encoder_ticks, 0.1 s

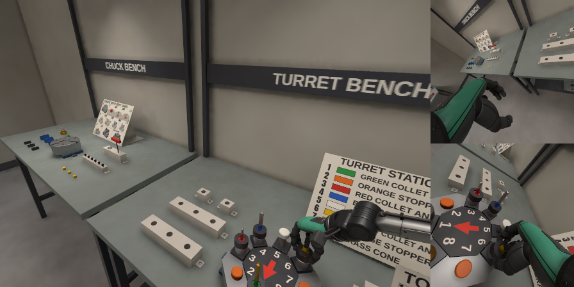R joints 89 76 -112 106 66 -33 28, 481 -324 119, -2 0 -100, 96 26 -2, 34, tips 16 20 124, 25 69 126, 6 69 125, -10 42 56, -22 42 51. L joints 42 84 -17 110 78 -80 22, 455 407 382, -2 2 -100, -100 -1 1, 43, tips 15 -17 125, 24 -76 125, 6 -76 125, -10 -41 66, -22 -39 59. Torso joints 358. Base. Head -8 22. Camera 106 -13 631, 91 -14 -40, -15 -99 1
3062,2912,779,3250,2794,1671,2362,34,16,20,124,25,69,126,6,69,125,-10,42,56,-22,42,51,2521,3001,1853,3300,2939,1137,2301,43,15,-17,125,24,-76,125,6,-76,125,-10,-41,66,-22,-39,59,358,0,0,2048,1952,2299

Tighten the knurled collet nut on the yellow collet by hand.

3031,2901,810,3303,2574,1538,2737,19,16,37,120,23,56,123,6,60,122,-11,43,56,-22,42,51,2521,3003,1853,3302,2939,1137,2302,43,15,-17,125,24,-76,125,6,-76,125,-10,-41,66,-21,-39,59,358,0,0,2048,1951,2299
